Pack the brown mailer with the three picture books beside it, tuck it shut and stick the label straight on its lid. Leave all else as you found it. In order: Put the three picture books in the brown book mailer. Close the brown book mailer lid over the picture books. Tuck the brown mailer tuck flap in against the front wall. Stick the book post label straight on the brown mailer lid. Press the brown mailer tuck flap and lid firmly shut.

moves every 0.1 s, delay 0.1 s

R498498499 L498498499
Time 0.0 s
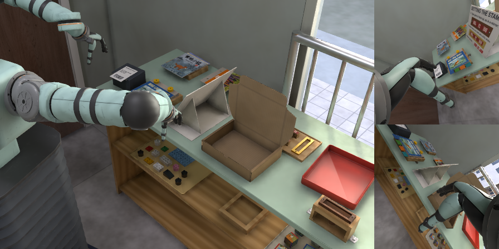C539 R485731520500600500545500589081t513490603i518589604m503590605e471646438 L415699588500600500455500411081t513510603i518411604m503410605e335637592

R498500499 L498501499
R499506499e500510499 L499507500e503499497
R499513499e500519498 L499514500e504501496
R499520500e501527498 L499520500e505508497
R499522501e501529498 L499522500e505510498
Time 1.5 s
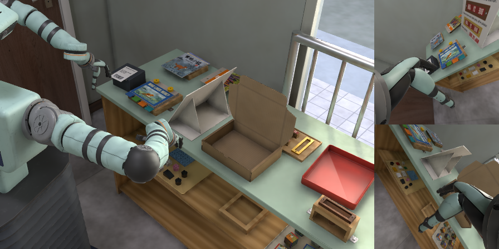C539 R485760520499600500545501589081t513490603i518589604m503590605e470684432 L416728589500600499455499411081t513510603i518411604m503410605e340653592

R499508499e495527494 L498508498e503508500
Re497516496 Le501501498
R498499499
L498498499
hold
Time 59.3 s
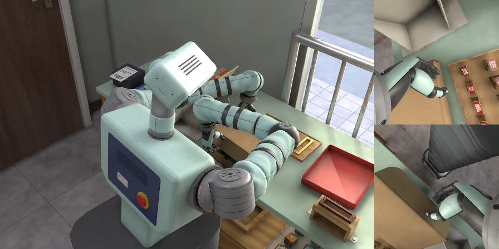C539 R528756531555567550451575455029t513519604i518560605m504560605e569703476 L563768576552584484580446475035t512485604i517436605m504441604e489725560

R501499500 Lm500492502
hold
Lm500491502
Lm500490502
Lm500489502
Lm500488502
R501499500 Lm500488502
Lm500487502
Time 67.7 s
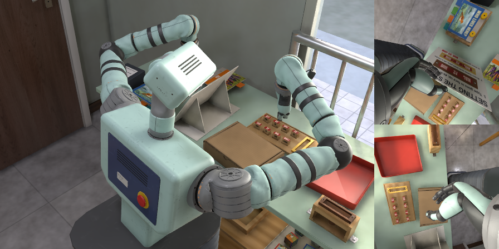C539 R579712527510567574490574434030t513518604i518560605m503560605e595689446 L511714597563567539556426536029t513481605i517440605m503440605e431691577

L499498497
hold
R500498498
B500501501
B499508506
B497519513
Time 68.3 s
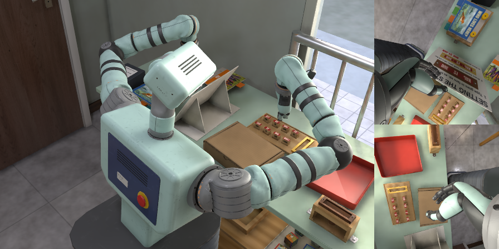C539 R579712527510567574490574434030t513518604i518560605m503560605e595689446 L510714597563567540556426536029t513481605i517440605m503440605e430691577

B495530521
B493540528
B492550535
B490556539
B489560542
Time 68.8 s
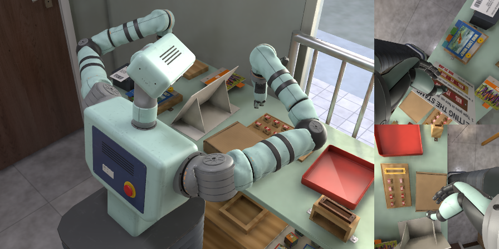C539 R557712548503567574496574433030t513518604i518560605m503560605e579689469 L482714611559567545553426541029t513481605i517440605m503440605e404691584

B489562544
B489562544
B489559542
B490555539
B491548534
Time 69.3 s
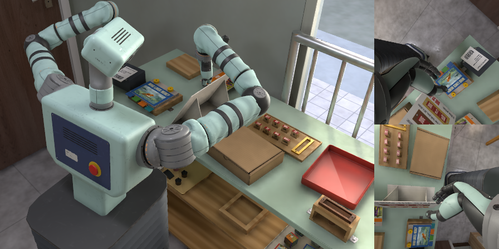C539 R511712581491567574507574433030t513518604i518560605m503560605e547689506 L427715631551567554545426549029t513481605i517440605m503440605e355691591

B493539528
B496528520
B498517512
hold
hold
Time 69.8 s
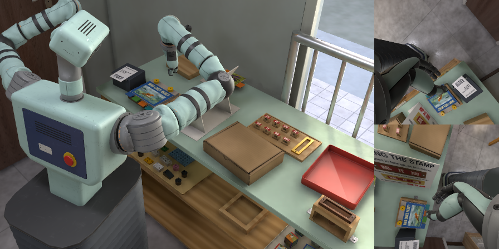C539 R483712596485567573514574434030t513518604i518560605m503560605e526689524 L394715637546567559540425553029t513481605i517440605m503440605e327691592

hold
hold
hold
hold
hold
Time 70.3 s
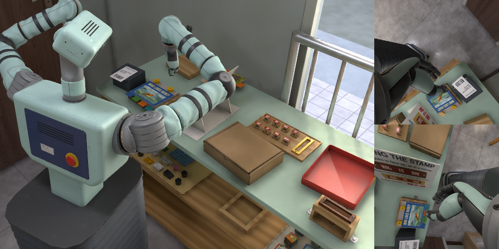C539 R484712595484567573514574435030t513518604i518560605m503560605e526689525 L395714637545567559540426553029t513481605i517440605m503440605e326691591

hold
L504510499t500498500i500501500m500502500
L506525501i500502500
L508537504500501500500
L510544505
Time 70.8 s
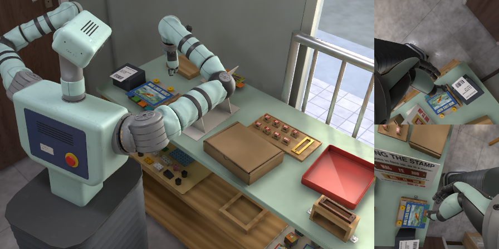C539 R484712595484567573514574435030t513518604i518560605m503560605e526689525 L396720638545567559541426553027t513480605i517441605m503441605e327694592

L511546505
L511545504
L509537502501501500500
L507527501
L504514500
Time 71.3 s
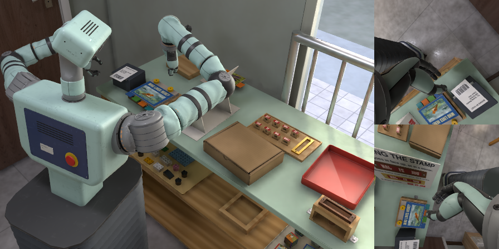C539 R484712596484567573514574435030t513518604i518560605m503560605e526689525 L402745641546567558542426553025t513479605i517442605m503442605e331710593

L501504499
hold
hold
L501498499
hold
L504504503
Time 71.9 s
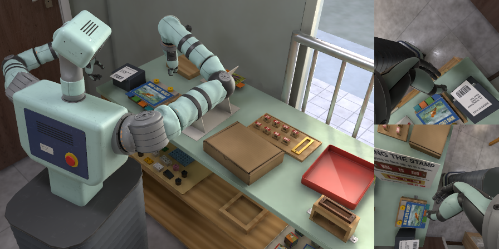C539 R484712595484567573514574435030t513518604i518560605m503560605e526689525 L403749641546567558542426552025t513479605i517442605m503442605e332713592

L509513510
L514519514
L515520516e525520505
L515520515e525519503
L513518513e523515503
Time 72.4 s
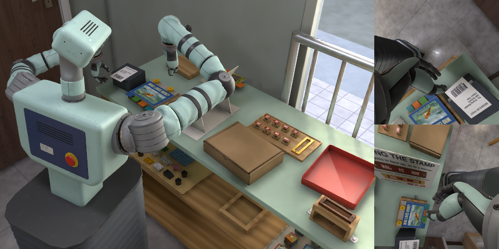C539 R484712595484567573514574435030t513518604i518560605m503560605e526689525 L408757648546567558542426553025t513479605i517442605m503442605e340720594

L511515511
L509513509
L507509508
L507506507
L507502507
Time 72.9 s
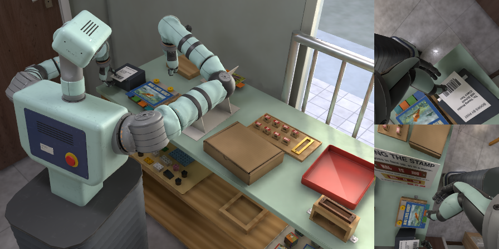C539 R484712595484567573514574435030t513518604i518560605m503560605e526689525 L414766654546567558542426553025t513479605i517442605m503442605e350726595

L507499507
L505499505
L502498502
hold
L500498499
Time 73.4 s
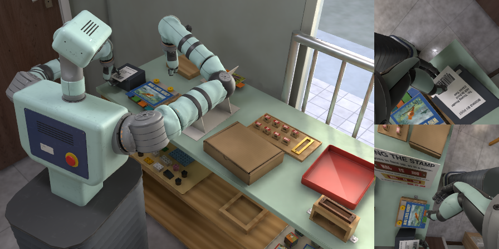C539 R484712595484567573514574435030t513518604i518560605m503560605e526689525 L417768658546567558542426552025t513479605i517442605m503442605e354726596

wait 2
Lt500496500i500503500m500503500
L500498498501500500500t500494500i500505500m500505500
Lt500494500i500505500m500505500
L500498499501500499500t500494500i500505500m500506500
Lt500494500i500505500m500506500
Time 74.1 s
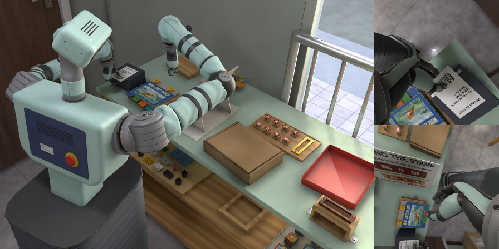C539 R484712595484567573514574435030t513518604i518560605m503560605e526689525 L417767658546566559541425552015t513474605i517446605m503446605e354726596

L500498499501500499500t499494500i500505500m500506500
Lt499494500i500505500m500506500
L500498498501500499500t500493500i500506500m500506500
Li500506500m500506500
L500499499501500500500t501492498i500504499m500502499
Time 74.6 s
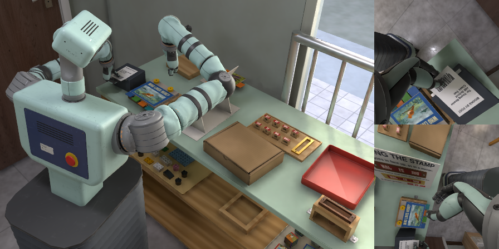C539 R484712595484567573514574435030t513518604i518560605m503560605e526689525 L417767658548564560540423550001t513467606i518453606m503455606e353726595

L500499499501500500500t502481492i499510495m501505497
L501500499501500499500t504470484i499516491m501507494
L500500499501500499500t504468482i499516491m501509494
Lt504470483
L500499498501500500500t504471484
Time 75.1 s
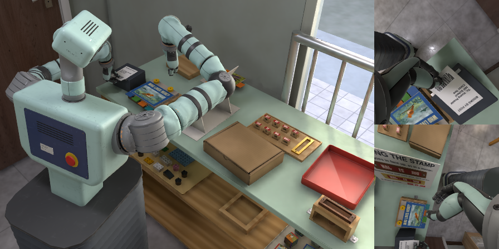C539 R484712595484567573514574435030t513518604i518560605m503560605e526689525 L417767658549562561539422549000t513465605i516456604m504456605e352727595

hold
L498494497
L497489495501500499500
L495484492504500497500
L494481491506500495500
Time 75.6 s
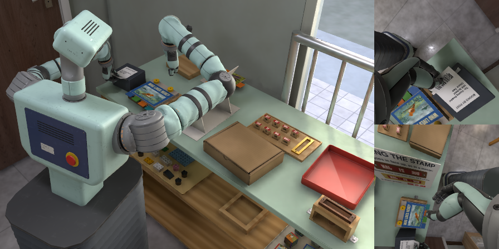C539 R484712596484567573514574434030t513518604i518560605m503560605e526689525 L417764658550560563538420547000t513463604i517456604m504456605e350727595

L493480491509500493500
L493478491511500491500
L493474490511500491500
L493470488511500491500
L494465485508500493500e482494493
